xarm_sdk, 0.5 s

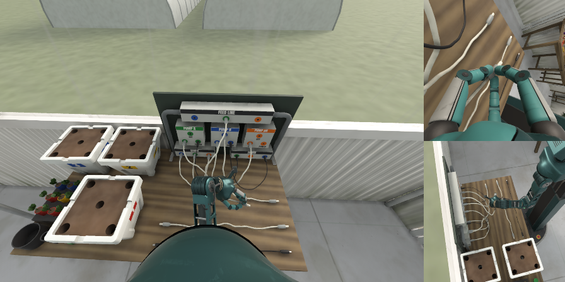R 332 -160 864, -29 -68 -67, -93 4 37, 8, tips 0 -11 154, 8 5 153, -15 9 153. Base. Camera 108 -8 1520, 67 -7 -74, -10 -100 0
arm.set_servo_cartesian([331.7, -159.9, 864.3, 151.3, -40.0, -72.8])
arm.set_gripper_position(49)
arm.move_thumb(0.0, -11.4, 153.5)
arm.move_index(7.8, 4.5, 152.5)
arm.move_middle(-14.8, 8.6, 153.2)
base.move(0.0, 0.0, 0.0)

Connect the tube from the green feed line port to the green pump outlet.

arm.set_servo_cartesian([334.6, -156.2, 864.9, 151.4, -39.9, -71.1])
arm.set_gripper_position(0)
arm.move_thumb(0.0, 3.7, 145.8)
arm.move_index(7.7, 4.5, 152.5)
arm.move_middle(3.8, -2.8, 142.6)
base.move(0.1, 0.0, 0.0)
